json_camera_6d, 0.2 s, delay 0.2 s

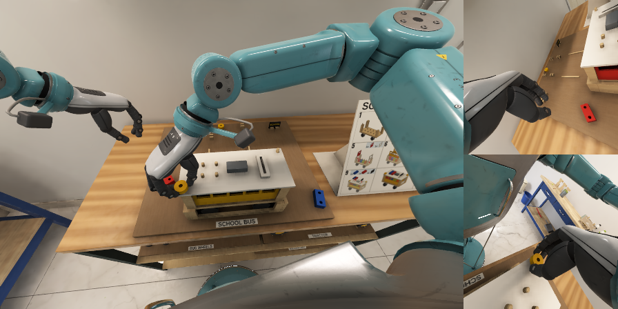R -110 67 331, -2 65 76, -85 39 -36, 20, tips 15 28 124, 24 62 125, 6 63 125. L -261 -51 397, 0 64 77, -55 64 -53, 14, tips 15 -32 125, 24 -62 126, 6 -61 125. Base. Head -16 50. Camera 485, 0 -64 -77
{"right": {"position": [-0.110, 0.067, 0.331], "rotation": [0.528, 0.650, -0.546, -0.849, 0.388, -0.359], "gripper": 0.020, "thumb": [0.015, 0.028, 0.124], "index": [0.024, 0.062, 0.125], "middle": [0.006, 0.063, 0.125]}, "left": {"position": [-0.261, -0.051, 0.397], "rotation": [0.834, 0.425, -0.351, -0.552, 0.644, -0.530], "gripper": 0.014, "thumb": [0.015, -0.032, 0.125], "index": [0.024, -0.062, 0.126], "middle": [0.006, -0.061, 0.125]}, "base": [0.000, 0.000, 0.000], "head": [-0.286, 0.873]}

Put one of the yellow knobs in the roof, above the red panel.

{"right": {"position": [-0.109, 0.068, 0.329], "rotation": [0.005, 0.766, -0.643, -1.000, -0.013, -0.023], "gripper": 0.005, "thumb": [0.016, 0.044, 0.120], "index": [0.022, 0.053, 0.122], "middle": [0.006, 0.055, 0.122]}, "left": {"position": [-0.261, -0.051, 0.397], "rotation": [0.834, 0.425, -0.351, -0.551, 0.643, -0.531], "gripper": 0.014, "thumb": [0.015, -0.032, 0.125], "index": [0.024, -0.062, 0.126], "middle": [0.006, -0.061, 0.125]}, "base": [0.000, 0.000, 0.000], "head": [-0.283, 0.872]}
